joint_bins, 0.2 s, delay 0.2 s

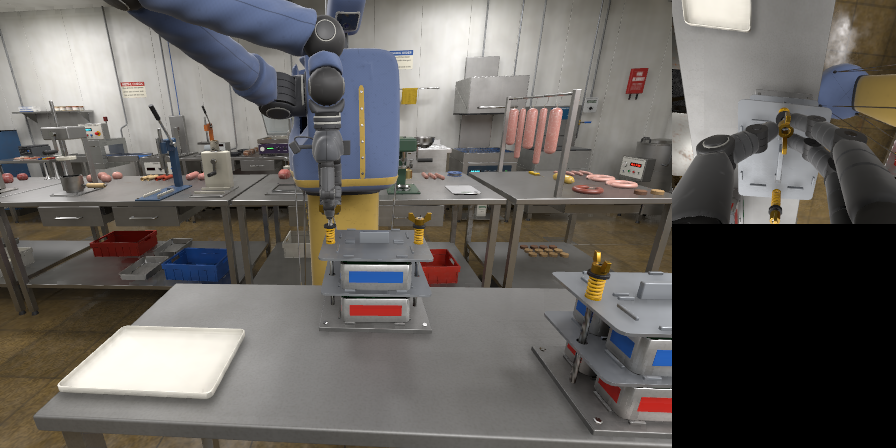R joints 117 29 -111 126 -70 15 10, 590 -73 274, -1 0 -100, -100 8 1, 11, tips 0 -18 176, 15 15 177, -15 15 178. Torso joints 791. Base. Camera 1355 -81 485, -95 3 -31, 4 100 -2

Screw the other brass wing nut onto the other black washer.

127 128 128 128 128 127 128 0 128 128 128 128 128 128 128 128 128 128 128 128 128
